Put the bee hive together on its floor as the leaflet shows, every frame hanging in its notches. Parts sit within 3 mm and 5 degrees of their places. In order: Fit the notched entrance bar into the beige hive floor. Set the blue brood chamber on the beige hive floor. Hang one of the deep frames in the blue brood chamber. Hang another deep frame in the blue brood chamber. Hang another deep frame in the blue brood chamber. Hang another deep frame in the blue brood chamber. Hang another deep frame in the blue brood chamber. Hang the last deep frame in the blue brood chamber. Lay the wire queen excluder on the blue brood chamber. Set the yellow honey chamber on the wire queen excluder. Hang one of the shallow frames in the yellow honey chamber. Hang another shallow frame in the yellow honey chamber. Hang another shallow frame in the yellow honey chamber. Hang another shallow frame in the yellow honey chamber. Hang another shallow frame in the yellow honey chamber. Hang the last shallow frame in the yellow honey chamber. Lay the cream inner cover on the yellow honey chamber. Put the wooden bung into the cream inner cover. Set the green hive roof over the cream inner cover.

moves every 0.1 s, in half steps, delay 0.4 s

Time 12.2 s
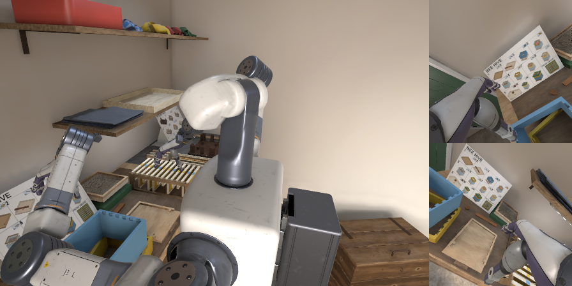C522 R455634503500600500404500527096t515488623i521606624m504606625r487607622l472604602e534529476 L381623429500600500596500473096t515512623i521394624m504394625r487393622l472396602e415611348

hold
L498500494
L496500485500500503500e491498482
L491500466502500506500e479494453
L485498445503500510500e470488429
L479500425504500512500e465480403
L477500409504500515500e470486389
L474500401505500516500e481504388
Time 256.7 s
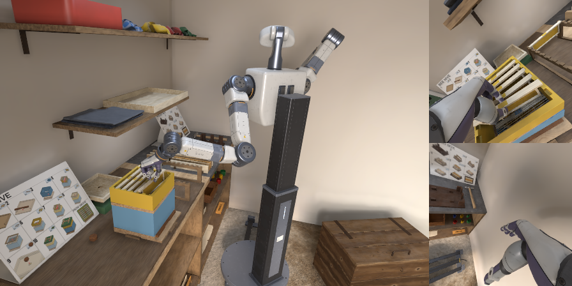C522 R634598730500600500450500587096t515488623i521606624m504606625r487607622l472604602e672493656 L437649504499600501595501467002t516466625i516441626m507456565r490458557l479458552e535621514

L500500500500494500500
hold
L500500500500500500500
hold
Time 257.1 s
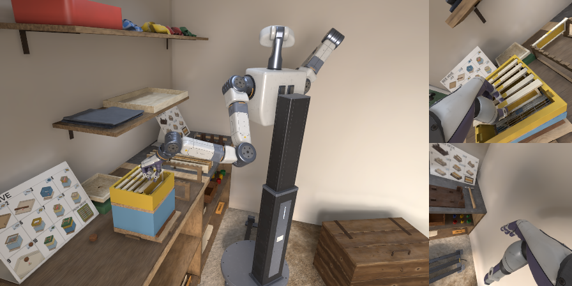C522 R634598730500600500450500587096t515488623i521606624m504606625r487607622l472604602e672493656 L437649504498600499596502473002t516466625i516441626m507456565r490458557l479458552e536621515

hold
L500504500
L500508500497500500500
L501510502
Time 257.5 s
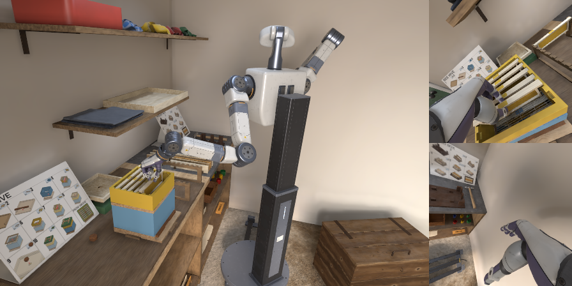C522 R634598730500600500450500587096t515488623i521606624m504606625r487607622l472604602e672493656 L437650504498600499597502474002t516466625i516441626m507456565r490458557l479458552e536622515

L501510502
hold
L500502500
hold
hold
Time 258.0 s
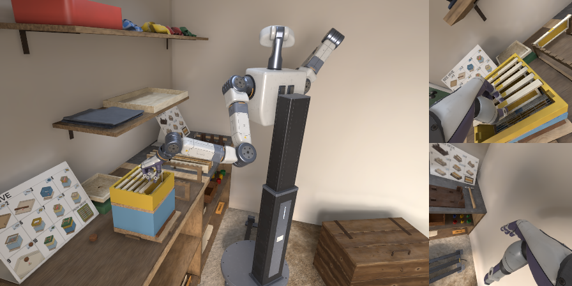C522 R634598730500600500450500587096t515488623i521606624m504606625r487607622l472604602e672493656 L437651503498600498597501474002t516466625i516441626m507456565r490458557l479458552e537622516

Lt500496499i500504499
Lt499500500i500501500
Lt500502500i500498500
Lt500503500i500497500
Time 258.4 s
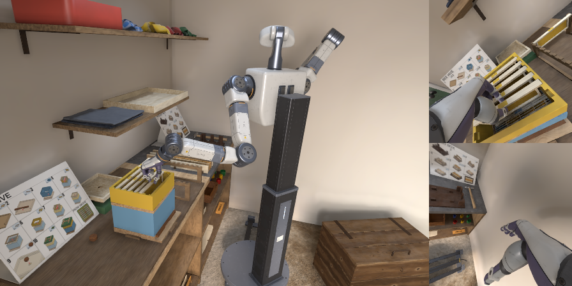C522 R634598730500600500450500587096t515488623i521606624m504606625r487607622l472604602e672493656 L437652504498600498597501474002t516466625i516441626m507456565r490458557l479458552e537622516

hold
Lm500500501r500500501l500500501
Lm500501505r500501504l500500503
hold
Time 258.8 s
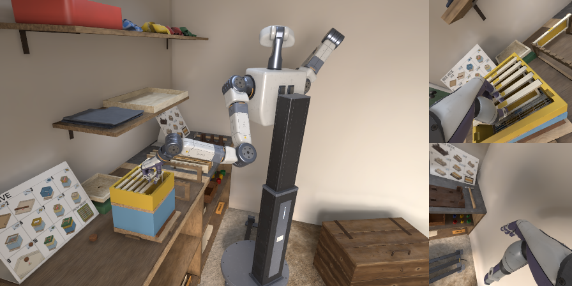C522 R634598730500600500450500587096t515488623i521606624m504606625r487607622l472604602e672493656 L437652504498600498597501474004t515467625i516440626m507456565r490458557l479458552e537622516

Lm500500504r500501504
Ll500501501
hold
Ll500501501
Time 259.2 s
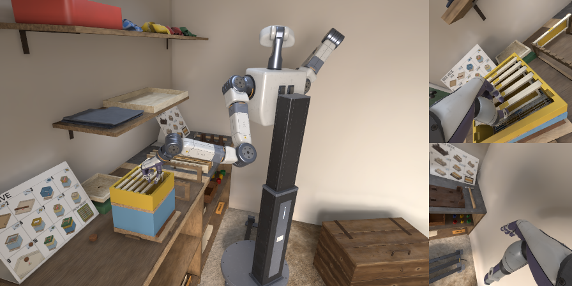C522 R634598730500600500450500587096t515488623i521606624m504606625r487607622l472604602e672493656 L437652504498600498597501474006t515469625i516438626m507457567r490459559l478459554e537622516

hold
L500496500
L500484500
L498472504m499500502r500500501l500500501
L495462514i499500500r500500502l500500502
L490460536501500502500e486504501
L480468566m500500502r500500502e480512513
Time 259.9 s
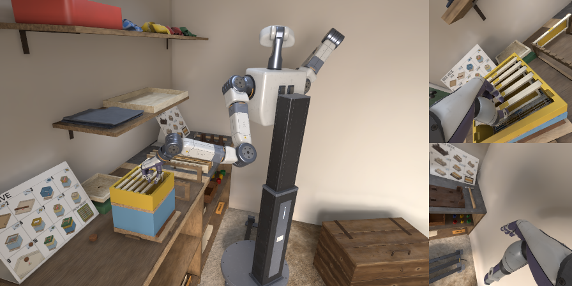C522 R634598730500600500450500587096t515488623i521606624m504606625r487607622l472604602e672493656 L437651504498600498597501474007t515469625i516438626m507456570r490459562l478460556e537622516

L473486589m500500502r500500502l500500501e473518521
L470502602m500500502e472522526
L470512605501500502500l501501502e471528535
L469518603m500500501
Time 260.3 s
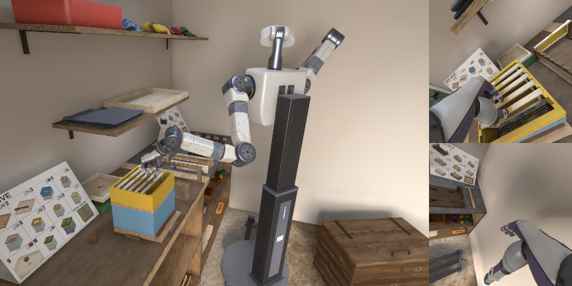C522 R635598730500600500450500587096t515488623i521606624m504606625r487607622l472604602e672493656 L436644507498600498597502474007t515469625i516437626m506457572r490459564l478460557e535622515

L469526600
L468530599501500502500
L468534599
L466538600
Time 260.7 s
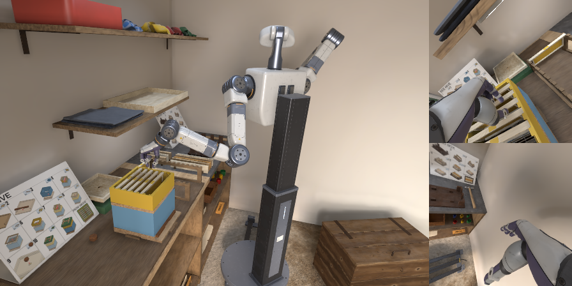C522 R634598730500600500450500587096t515488623i521606624m504606625r487607622l472604602e672493656 L430644528497600499597502474007t515469625i515437626m506457574r490459566l478460559e529626521

L465540598503502500500
L465540595
L466542593501500502500e472520565
L466542593
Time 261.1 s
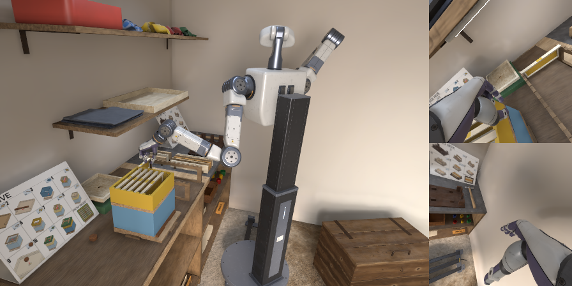C522 R634598730500600500450500587096t515488623i521606624m504606625r487607622l472604602e672493656 L423649546496600499597503474007t515469625i515437626m506457574r490459566l479461560e522632530

L464542594
L463542592
L460538592500500500500
L456536587500500497500
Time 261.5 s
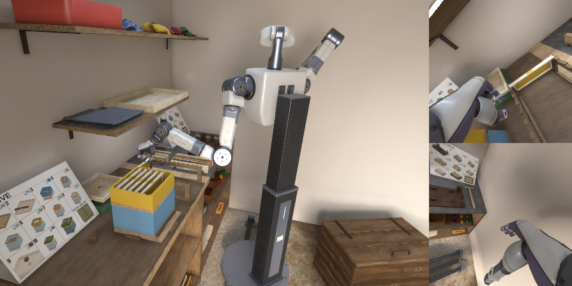C522 R634597730500600500450500587096t515488623i521606624m504606625r487607622l472604602e672493656 L414659570496600501596504474007t515469625i515437626m506457574r490459566l479461560e515636542

L460532572500500497500
L468526550499500496500
L479520529
L489518511
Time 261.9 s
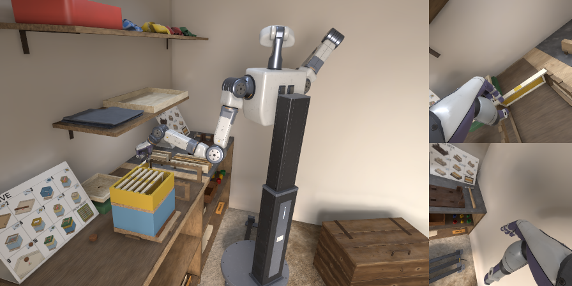C522 R634598730500600500450500587096t515488623i521606624m504606625r487607622l472604602e672493656 L406668590496600501596504474007t515469625i515437626m506457574r490459566l479461560e507638556

L498516501
hold
hold
hold
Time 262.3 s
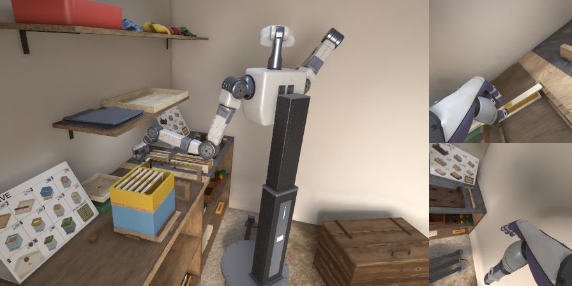C522 R634598730500600500450500587096t515488623i521606624m504606625r487607622l472604602e672493656 L399674602500600500596500474007t515469625i515437626m506457574r490459566l479461560e498637565

L499506498499502498500
L498512497
L498516497
L499518498
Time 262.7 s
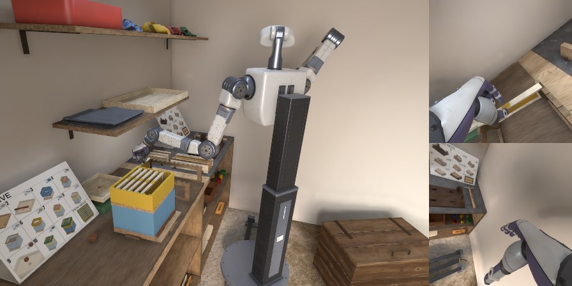C522 R634598730500600500450500587096t515488623i521606624m504606625r487607622l472604602e672493656 L399676602499600500597501474007t515469625i515437626m506457574r490459566l479461560e498637565

L500518500
L500514500
L500508500
hold
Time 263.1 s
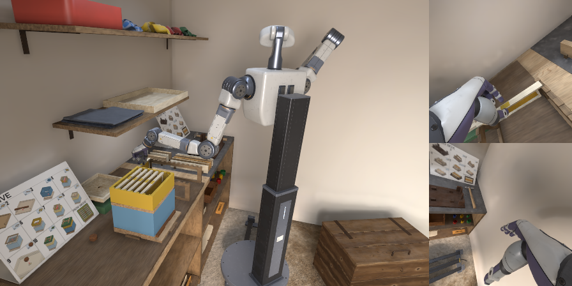C522 R634598730500600500450500587096t515488623i521606624m504606625r487607622l472604602e672493656 L398678601500600500596500473007t515469625i515437626m506457574r490459566l479461560e498636565

hold
Lt500494500i501507500
hold
Lt500494500i501507500
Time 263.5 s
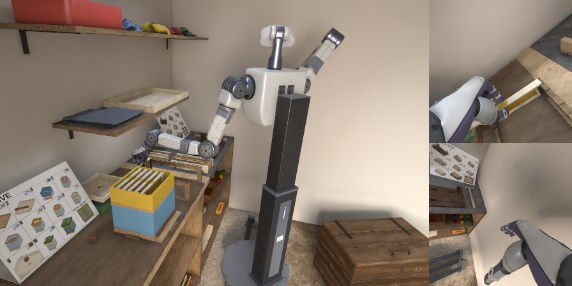C522 R634598730500600500450500587096t515488623i521606624m504606625r487607622l472604602e672493656 L398681601500600500596500473007t515469625i515437626m506457574r490459566l479461560e498636565

Lt500496498i501505498
Lt500492497i501509496m500500498r500500498l500500498
Lt500491497i501510496m500500497r500500497
Lt500490497l501500497
Lm500500497r500500497
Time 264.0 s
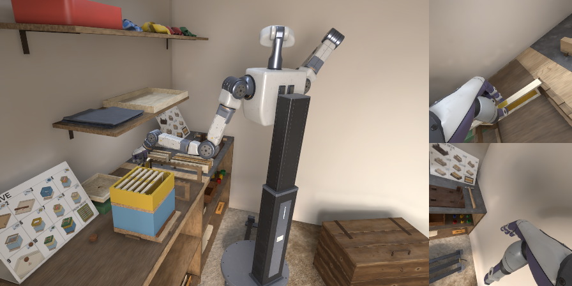C522 R634598730500600500450500587096t515488623i521606624m504606625r487607622l472604602e672493656 L398681601500600500596500473002t515466625i516440627m506457574r490459566l479461560e498637565

Lm500500497r500500497l501500498
Lt501491498m500500497l500500498
Lm500500497r499500497l500500498
L500498500
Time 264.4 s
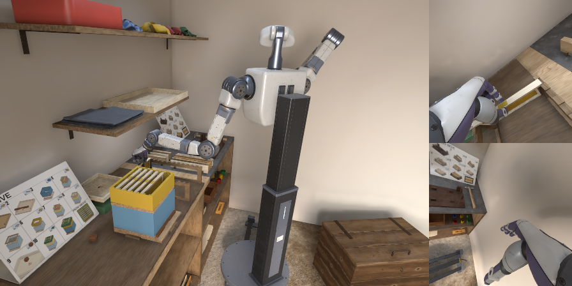C522 R634598730500600500450500587096t515488623i521606624m504606625r487607622l472604602e672493656 L398681601500600500596500473002t515466625i516442626m506456572r491460564l479461558e498637565

L500490500m500500497r500499498l500499498
L502480499501500502500
L504474499502500509500
L507472499505500516500m500499498r499499499l500499499
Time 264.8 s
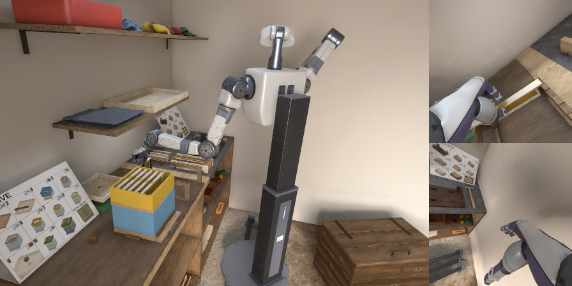C522 R634598730500600500450500587096t515488623i521606624m504606625r487607622l472604602e672493656 L398681601500600500596500473002t515466625i516442626m506456568r490460561l479461555e498637565

L512464496507500525500
L518456494508500527500e548512470
L519454492507500522500e535506457
L518454491504500515500e522500463
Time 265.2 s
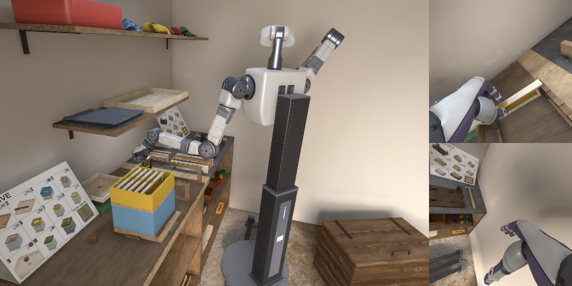C522 R634598730500600500450500587096t515488623i521606624m504606625r487607622l472604602e672493656 L399677601497600500596503473002t515466625i516442626m506456566r491459559l479460553e500637564

L517446479
L520436467499500498500
L527430446498500494500
L537432431498500494500
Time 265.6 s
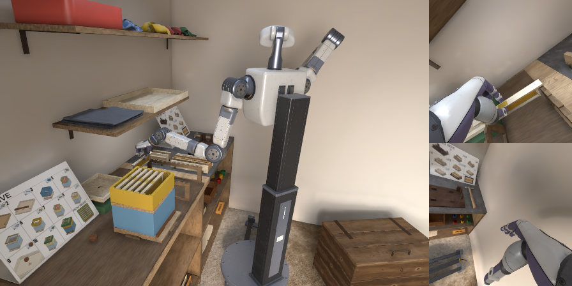C522 R635598730500600500450500587096t515488623i521606624m504606625r487607622l472604602e672493655 L401668601480598505594521474002t515466625i516442626m506455564r490458558l478459553e508639558

L543438421498500494500
L545444414497500492500
L544452410497500492500
L543456408497500492500
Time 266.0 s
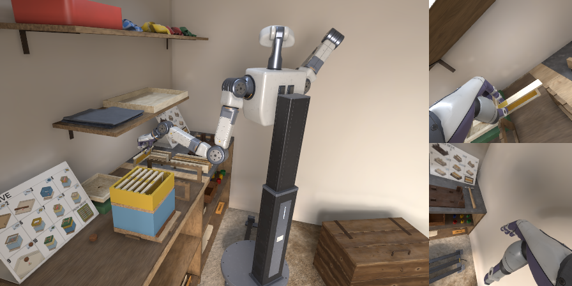C522 R634598730500600500450500587096t515488623i521606624m504606625r487607622l472604602e672493656 L406655593478598505594522474002t515466625i516442626m506455564r490458558l478459553e510638551

L543460406497500492500
L543464406497500492500
L542470401498500491500
L540474398498500491500
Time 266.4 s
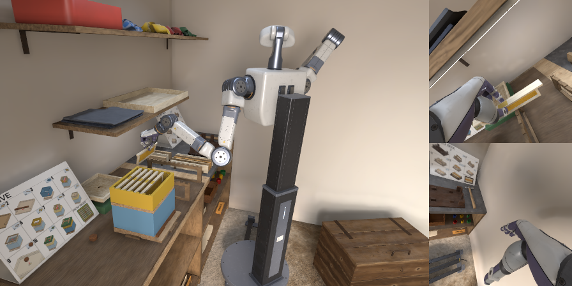C522 R635598730500600500450500587096t515488623i521606624m504606625r487607622l472604602e672493656 L415644578482598503595519474002t515466625i516442626m506455564r490458558l478459553e515635537

L539480397499502493500
L537486398499502493500e542472462
L534490397497500492500
L533494396497500492500
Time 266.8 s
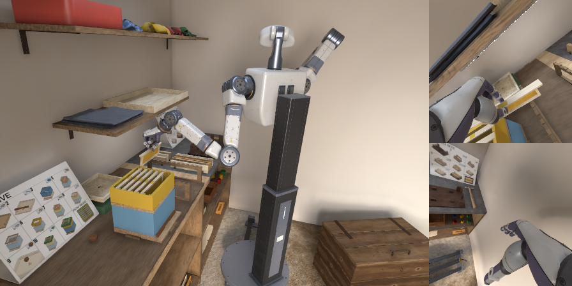C522 R634598730500600500450500587096t515488623i521606624m504606625r487607622l472604602e672493656 L424636558487599501595513473002t515466625i516442626m506455564r490458558l478459553e523629525

L532498394499500493500e532474473
L532502394499500493500t501490497i501509498r500499499e525484486
L528506405499500493500e519486488
L523510419498500494500
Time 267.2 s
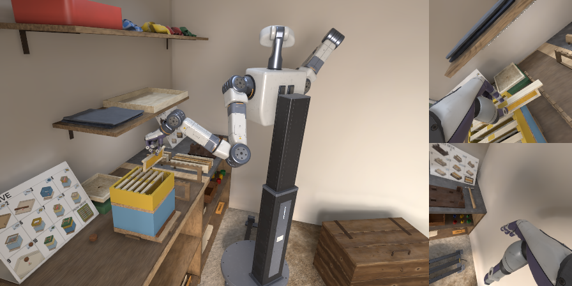C522 R634598730500600500450500587096t515488623i521606624m504606625r487607622l472604602e672493656 L434631533493600500596507472002t515466625i516442626m506455564r490458558l478459553e532623516

L516514442499500496500
L511512466
L506506485499498498500
L500502497
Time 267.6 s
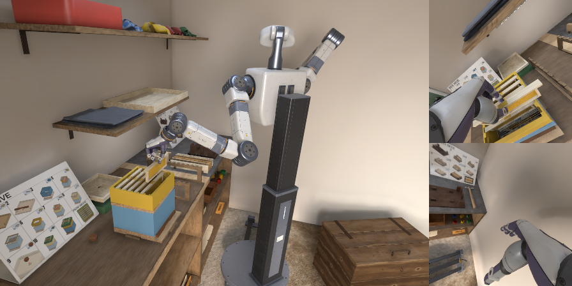C522 R635597730500600500450500587096t515488623i521606624m504606625r487607622l472604602e672493656 L441632511498600500596502472002t515465625i516441626m506455564r490458558l478459552e538618511

hold
hold
L500510500501500502500
L500522497502502503500
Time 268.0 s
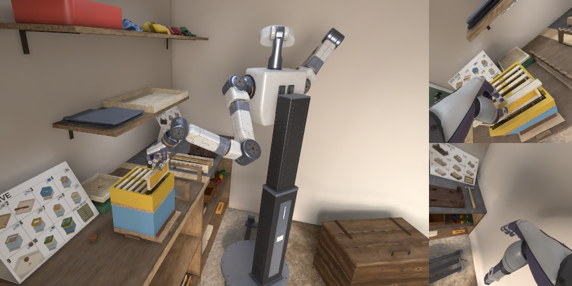C522 R634598730500600500450500587096t515488623i521606624m504606625r487607622l472604602e672493656 L444634502500600500596500472002t515465625i515441627m506455564r490458557l478459552e540616510

L500540497
L500554500501500502500
L500550500
L501538502496500501500
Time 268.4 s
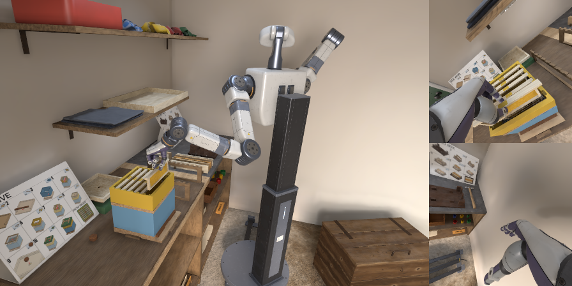C522 R634598730500600500450500587096t515488623i521606624m504606625r487607622l472604602e672493656 L444635502500600500596500473002t515465625i515441627m506455564r490458557l478459552e540616510

L501522502493500501500
L501512502492500503500
L501506502
hold
